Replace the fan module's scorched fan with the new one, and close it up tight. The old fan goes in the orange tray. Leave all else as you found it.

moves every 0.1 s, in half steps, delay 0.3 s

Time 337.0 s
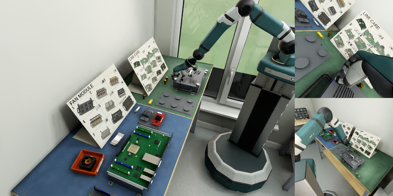C538 R555689546500600500404500526016t519526624i517570625m506544574e631563529

R526500544
R499502533i493496499
R471502508499500497500t500505500i497505499
R467500491501496498500i500512499
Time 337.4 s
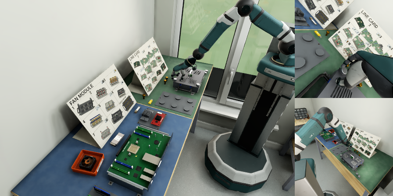C538 R556689550499600501404499529024t515524624i517581627m506544574e632563531

R485500490t500504500i501512500
R498498499t500503500
R502498501t500503500i501501500
Rt500503500i501501500
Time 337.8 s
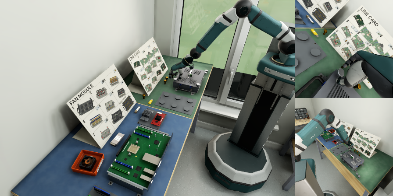C538 R552689550501600500404501528022t515528624i514586625m506544574e630565531

Rt500498500
R499500502t500502499i500496500m500500499
Rt501507498i500491500m500500497
Rt501512497i501487500
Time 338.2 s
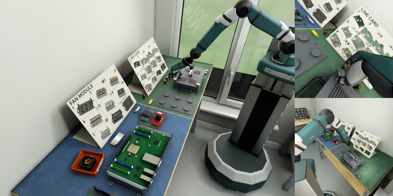C538 R552689550500600500404500528022t515529624i515587626m506544574e630565531

R500500500m500500497
Rt501514497i501490499m500500497
Rt501515497i500492499m500500497
Rt501515497i500493499m500500497
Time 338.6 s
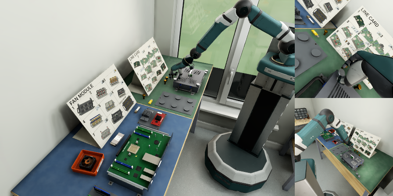C538 R552689550501600500404500528013t515532624i516576626m506544571e630565531

Ri500496499m500500497
Rt501514496m500500497
Rm500500497
Ri500498499m500500497
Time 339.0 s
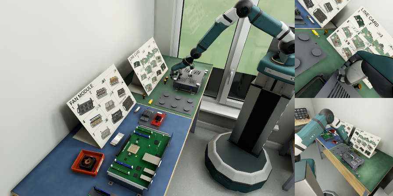C538 R553689550501600500404501528008t516534624i516569625m506544567e630565531

hold
Rm500501498
hold
Rt501512496i501488497m500500501
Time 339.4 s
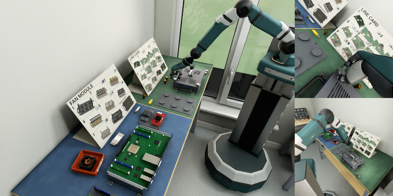C538 R553689550501600500404501528008t516534624i516569624m506545563e630565531

Rt500500499i500500499m500499503
Rt500495500i501505500
Rt496497500i504506500m500500503
Rt490501500i510503501
Rt485506500i513496501m500500502
Rt486509499i512493500m500500502
